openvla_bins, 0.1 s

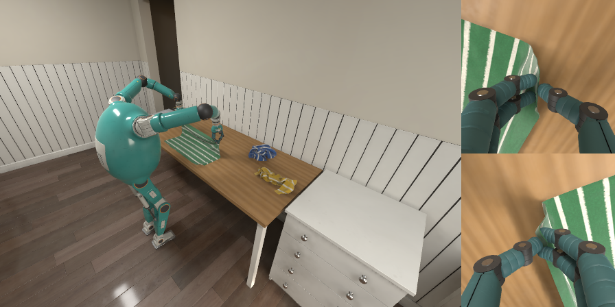R -95 -100 1519, 7 79 61, -90 31 -31, 0, tips 0 -3 143, 12 8 146, -12 6 145. L -446 -302 1814, 8 79 61, 45 -57 68, 0, tips 0 8 144, 12 -10 146, -12 -9 146. Base. Camera 1666, 5 -85 -52

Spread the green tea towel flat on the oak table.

122 131 123 129 122 123 0 128 128 128 128 128 128 128 128 128 123 131 123 129 135 132 0 128 128 128 128 128 128 128 128 128 128 128 128
